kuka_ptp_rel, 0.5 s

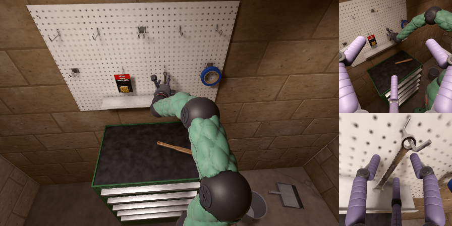R joints 33 -2 56 71 29 -50 85, 565 -657 1401, 56 -82 -11, -36 -36 86, 58. L joints 6 -32 20 110 67 82 101, 321 80 1719, 18 -98 -7, -92 -19 34, 102. Torso joints 515. Camera 26 -63 1987, 45 -53 -72, -76 -65 0

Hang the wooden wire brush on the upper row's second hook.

R: PTP_REL {A1 -2.19, A2 -9.18, A3 2.91, A4 12.07, A5 3.68, A6 -0.99, A7 -6.61}
L: PTP_REL {A1 -0.06, A2 0.03, A3 0.01, A4 -0.02, A5 0.00, A6 -0.07, A7 0.01}
